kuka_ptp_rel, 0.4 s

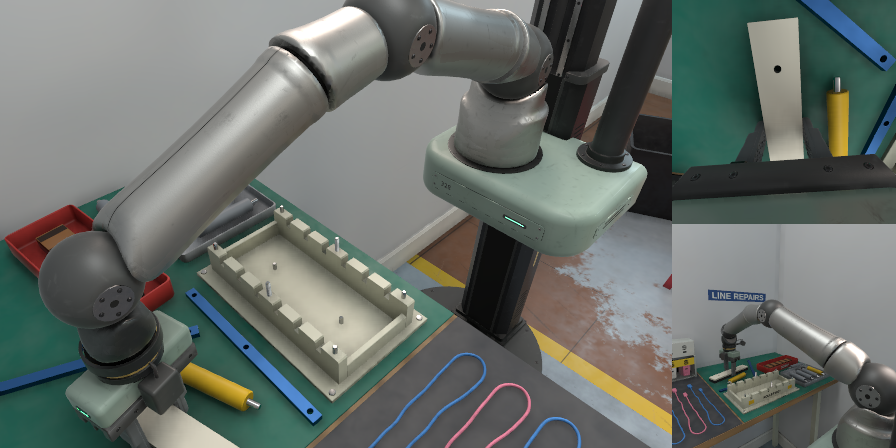R joints -7 62 -7 52 7 66 75, 735 49 22, 0 0 -100, -96 -28 0, 44. Torso joints 461. Base. Camera 786 392 539, -52 -57 -64, -73 68 -1

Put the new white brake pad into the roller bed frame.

PTP_REL {A1 0.16, A2 -11.12, A3 1.03, A4 15.05, A5 -1.54, A6 -4.04, A7 2.19}
GRIP(33.5)
